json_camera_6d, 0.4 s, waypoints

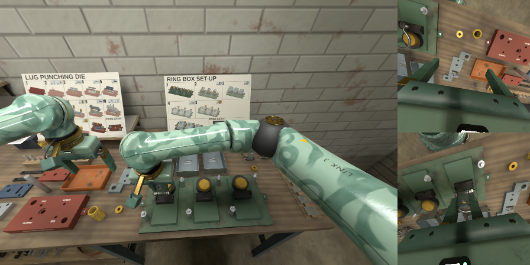R -128 180 449, -1 69 72, -100 3 -4, 26. L -338 115 435, 0 76 65, -100 4 -5, 110. Base. Camera 572, 0 -76 -65
{"right": {"position": [-0.128, 0.180, 0.449], "rotation": [0.049, 0.723, -0.689, -0.999, 0.030, -0.039], "gripper": 0.026}, "left": {"position": [-0.338, 0.115, 0.435], "rotation": [0.067, 0.649, -0.758, -0.998, 0.044, -0.050], "gripper": 0.110}, "base": [0.000, 0.000, 0.000]}

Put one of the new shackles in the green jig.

{"right": {"position": [-0.127, 0.186, 0.459], "rotation": [0.049, 0.727, -0.685, -0.999, 0.029, -0.040], "gripper": 0.000}, "left": {"position": [-0.337, 0.115, 0.435], "rotation": [0.067, 0.649, -0.758, -0.998, 0.044, -0.050], "gripper": 0.110}, "base": [0.000, 0.000, 0.000]}
